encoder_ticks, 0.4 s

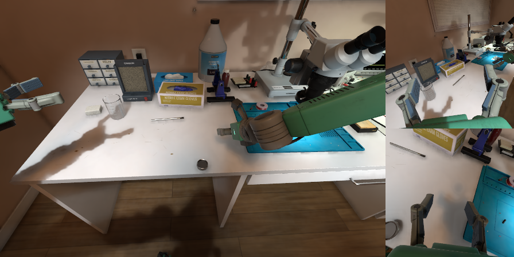R joints 111 23 48 117 31 48 106, 550 -86 82, 68 27 -68, 38 -93 0, 67. L joints 119 110 62 140 83 11 4, 427 375 294, 84 -53 -7, -53 -85 6, 116. Torso joints 232. Base. Camera 124 10 489, 71 7 -70, 9 -100 0
3306,2314,2599,3384,2400,2594,3255,67,3403,3296,2755,3642,2992,2174,2094,116,232,0,0,2048

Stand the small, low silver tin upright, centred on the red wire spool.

3278,2261,2624,3473,2339,2646,3284,67,3403,3296,2756,3642,2990,2175,2096,116,231,0,0,2048
